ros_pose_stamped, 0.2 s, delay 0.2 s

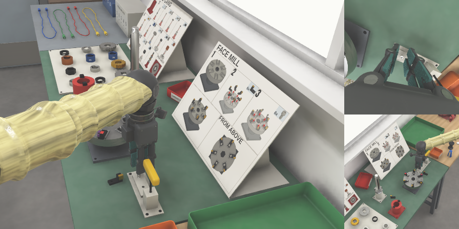R 824 -196 56, 3 0 -100, 13 -99 0, 22. Camera 571 -915 700, 35 76 -54, 92 -39 5
pose: {position: {x: 0.8237, y: -0.1958, z: 0.0558}, orientation: {x: -0.998, y: -0.067, z: -0.016, w: 0.001}}
gripper: {position: 0.0224}

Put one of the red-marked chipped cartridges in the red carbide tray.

pose: {position: {x: 0.7761, y: -0.1507, z: 0.1289}, orientation: {x: -0.934, y: -0.269, z: -0.224, w: 0.068}}
gripper: {position: 0.0304}
